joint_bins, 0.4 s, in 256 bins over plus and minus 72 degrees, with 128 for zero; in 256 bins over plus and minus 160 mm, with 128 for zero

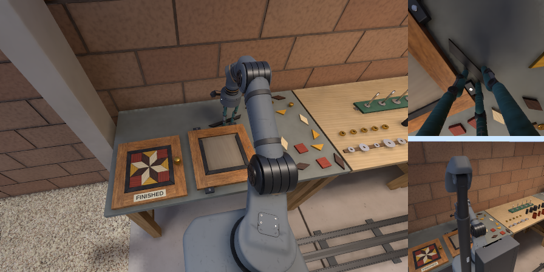R joints 23 -20 60 68 -16 60 56, 676 -90 21, 1 1 -100, 97 24 1, 40. Torso joints 780. Base. Head -10 52. Camera 14 156 767, 61 -11 -79, -17 -99 0

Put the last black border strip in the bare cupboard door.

128 128 129 128 128 127 128 79 128 128 128 128 128 128
